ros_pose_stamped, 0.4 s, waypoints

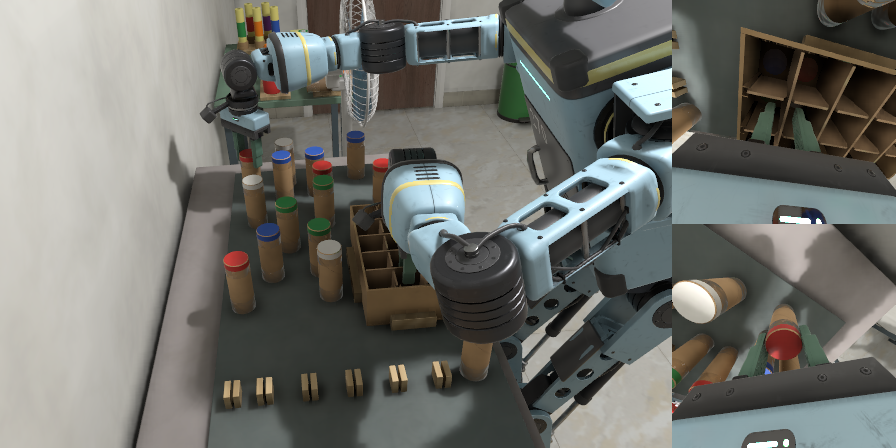R 685 -245 123, 1 0 -100, 76 -65 1, 43. L 363 124 87, 0 0 -100, 8 -100 0, 26. Base. Camera 475 909 752, 1 -81 -58, -100 1 -3
right_pose: {position: {x: 0.6847, y: -0.2453, z: 0.1231}, orientation: {x: 0.908, y: 0.420, z: 0.004, w: 0.003}}
right_gripper: {position: 0.0430}
left_pose: {position: {x: 0.3633, y: 0.1241, z: 0.0874}, orientation: {x: 0.999, y: 0.042, z: 0.000, w: 0.002}}
left_gripper: {position: 0.0262}
base: {forward: 0.0000, left: 0.0000, turn_left: 0.000}

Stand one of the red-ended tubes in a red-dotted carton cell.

right_pose: {position: {x: 0.6688, y: -0.2375, z: 0.2437}, orientation: {x: 0.908, y: 0.420, z: 0.004, w: 0.003}}
right_gripper: {position: 0.0381}
left_pose: {position: {x: 0.3869, y: 0.1174, z: 0.1799}, orientation: {x: 0.997, y: 0.081, z: 0.001, w: 0.002}}
